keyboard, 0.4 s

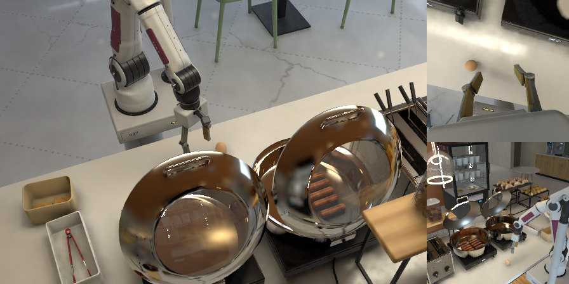R -87 1275 1088, 7 99 -8, -69 -1 -73, 85. Camera 1390, -2 76 65, 100 2 0

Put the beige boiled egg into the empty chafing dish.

> d48 f10 w37 k1 q4 l1
